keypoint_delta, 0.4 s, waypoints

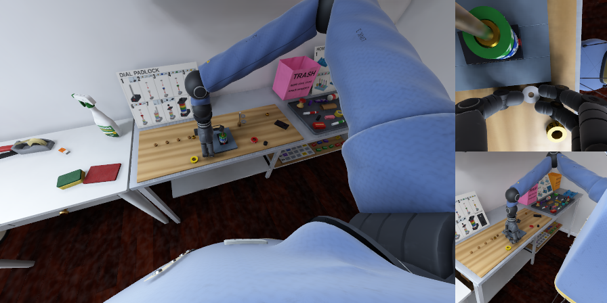R -101 626 489, 0 100 -1, 14 -1 -99, 20, tips 0 -23 158, 15 21 160, -15 17 159. Base. Camera 637, 0 79 61, 100 0 0

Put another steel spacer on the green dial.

R501486500501500485497500515t500503499i500495499m500498500 B500500500
